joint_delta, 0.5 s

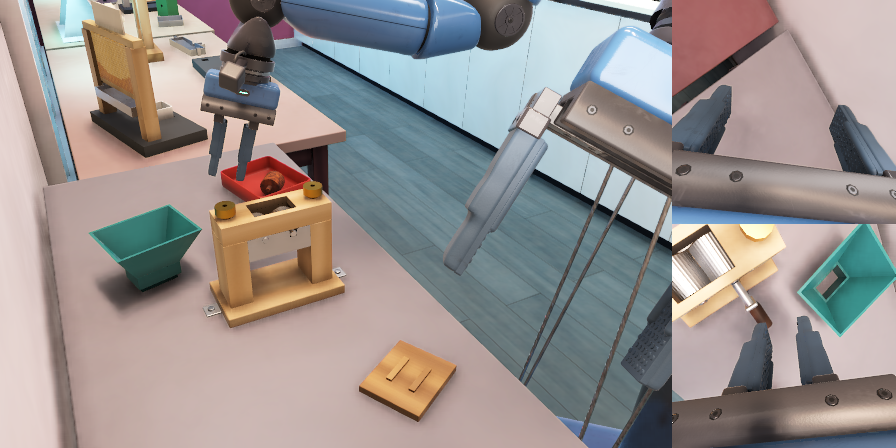R joints 2 18 85 8 -86 95, 607 -203 162, 28 14 -95, 95 -13 27, 26. L joints 17 -2 135 0 -98 -137, 473 339 321, 56 18 -81, 75 -53 40, 94. Torso joints 830. Base. Camera 631 536 504, -20 -84 -51, -97 24 -1

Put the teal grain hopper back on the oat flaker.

R536519422547603241500 B500500500
